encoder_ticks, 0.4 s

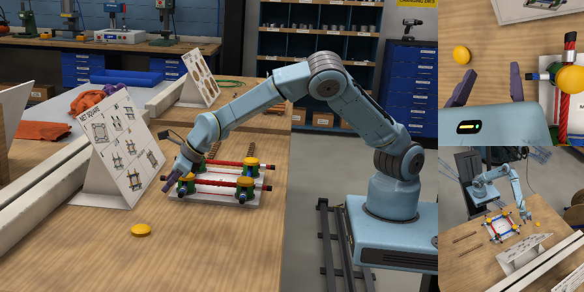R joints -42 46 -39 92 54 25 137, 705 180 95, 59 7 -81, 11 -99 0, 64. Torso joints 522. Camera 388 1427 616, 14 -94 -31, -99 -16 4
1571,2576,1600,3092,2662,2328,3608,64,522

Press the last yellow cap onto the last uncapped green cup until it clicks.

1471,2693,1514,2971,2632,2381,3767,64,522
